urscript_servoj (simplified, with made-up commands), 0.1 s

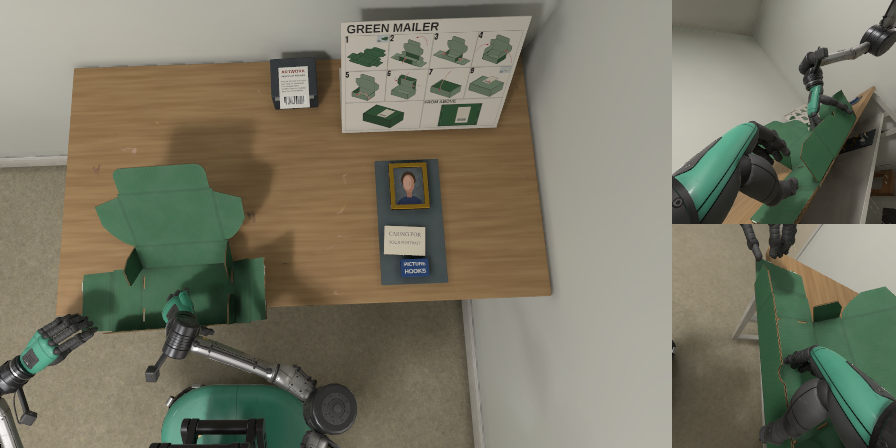R joints 78 30 -69 105 62 -81 12, 491 -12 831, -8 -25 -97, 57 78 -25, 96, tips 16 -7 124, 21 104 125, 4 105 125, -13 105 122, -28 102 103. L joints -2 19 24 117 104 -66 -68, 459 229 859, 48 -62 -62, -38 49 -78, 32, tips 15 -24 124, 21 -70 125, 4 -70 125, -13 -70 122, -28 -72 109. Torso joints 176. Base. Camera 526 -355 1928, 18 0 -98, 0 -100 0
right: servoj([1.3558, 0.5284, -1.2116, 1.8253, 1.0835, -1.4167, 0.2156])
right: rq_move(0)
right: set_thumb([0.016, -0.007, 0.124])
right: set_index([0.021, 0.104, 0.125])
right: set_middle([0.004, 0.105, 0.125])
right: set_ring([-0.013, 0.105, 0.122])
right: set_little([-0.028, 0.102, 0.103])
left: servoj([-0.0371, 0.3375, 0.4262, 2.0365, 1.8144, -1.1599, -1.1919])
left: rq_move(171)
left: set_thumb([0.015, -0.024, 0.124])
left: set_index([0.021, -0.070, 0.125])
left: set_middle([0.004, -0.070, 0.125])
left: set_ring([-0.013, -0.070, 0.122])
left: set_little([-0.028, -0.072, 0.109])
set_torso([0.176])
set_base([0.000, 0.000, 0.0000])

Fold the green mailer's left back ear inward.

right: servoj([1.3563, 0.5109, -1.2321, 1.7855, 1.1001, -1.4497, 0.2031])
right: rq_move(7)
right: set_thumb([0.016, -0.007, 0.123])
right: set_middle([0.005, 0.099, 0.127])
right: set_little([-0.028, 0.103, 0.102])
left: servoj([-0.2156, 0.2787, 0.4560, 2.2384, 1.6942, -1.0860, -1.1993])
left: set_thumb([0.015, -0.023, 0.125])
